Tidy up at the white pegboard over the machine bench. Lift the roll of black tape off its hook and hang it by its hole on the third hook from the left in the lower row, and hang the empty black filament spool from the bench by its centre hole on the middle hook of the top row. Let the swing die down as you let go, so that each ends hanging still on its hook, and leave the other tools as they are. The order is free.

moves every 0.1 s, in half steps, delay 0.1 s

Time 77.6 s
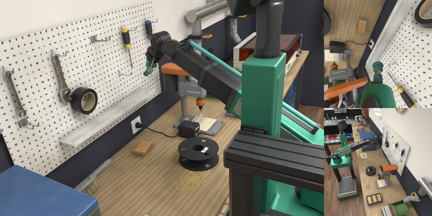C526 R465608552457582538410466471040e505579519

R416488463513464488500
R417488465513464488500
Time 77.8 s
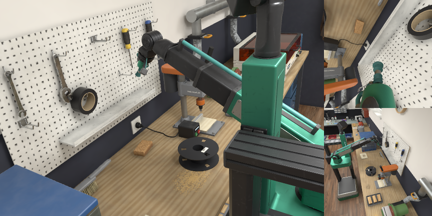C526 R458607549456582536413470462040e497578517

R417488465513464488500
R415488465511464487500
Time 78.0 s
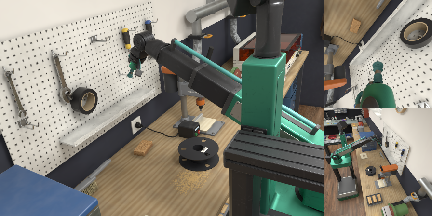C526 R448606544455583534418478447040e489576515

R417490465513466488500
R415488465513464488500
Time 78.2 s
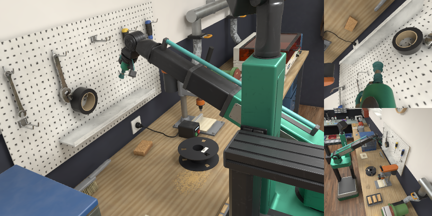C526 R439605541455583532425484436040e482575513

R421488465513466488500
R426488469510468489500
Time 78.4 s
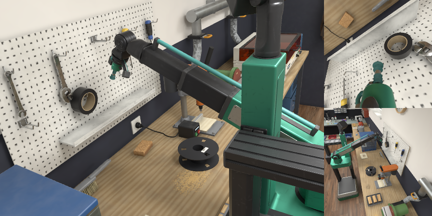C526 R433604538455583531431489429040e474574511

R441492474509474493500
R461496484506482496500
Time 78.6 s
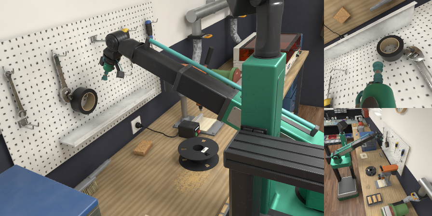C526 R426603535454584529438493422040e468572509

R482498491503490497500
hold
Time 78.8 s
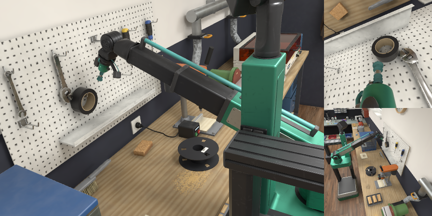C526 R424603534454584529441496419040e466572508

hold
R500500500
R497500501501498498500
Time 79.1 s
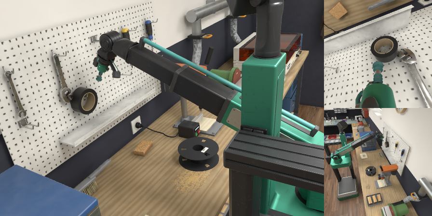C526 R424603534454584529441496419040e466572508

R495500502501494496500
R490502503503486491500
